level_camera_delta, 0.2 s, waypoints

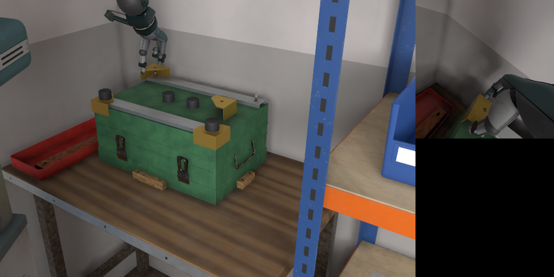R -163 422 1280, -13 99 5, 56 3 83, 39, tips 15 7 124, 15 79 125, 6 44 66. Base. Camera 634, 0 46 89, 100 1 0

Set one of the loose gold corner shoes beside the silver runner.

R501506502500500500485t500506500i501494499m500500500 B500500500
